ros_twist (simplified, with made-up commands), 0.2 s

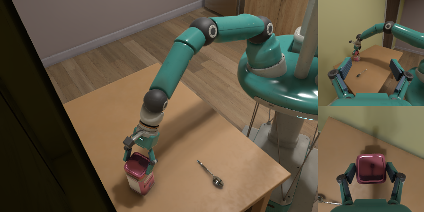R 738 -353 133, 47 -11 -87, -2 -99 11, 79. L 403 71 395, 26 -96 -7, -97 -25 -7, 96. Camera 1115 51 890, -58 -44 -68, -53 85 -10

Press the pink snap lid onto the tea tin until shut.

right_twist: {linear: {x: -0.001, y: -0.008, z: -0.019}, angular: {x: -0.03, y: 0.03, z: -0.01}}
right_gripper: {position: 0.064}
left_twist: {linear: {x: 0.000, y: 0.000, z: 0.000}, angular: {x: 0.00, y: 0.00, z: 0.00}}
left_gripper: {position: 0.096}
